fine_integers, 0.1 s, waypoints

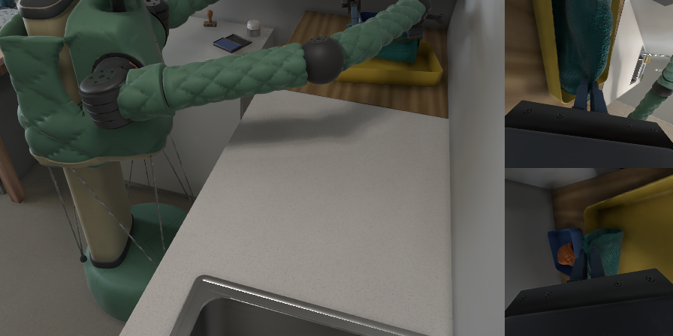R 995 324 118, 26 64 -72, 7 -76 -64, 8. L 799 379 121, 2 -78 -63, -21 -62 76, 7. Base. Camera 465 -1231 840, -1 75 -66, 100 3 2
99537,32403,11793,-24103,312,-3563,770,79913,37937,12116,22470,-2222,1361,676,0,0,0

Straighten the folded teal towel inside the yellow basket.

99337,29404,9702,-24612,483,-3205,602,79425,33908,10024,25214,-2171,1618,436,5,1,1
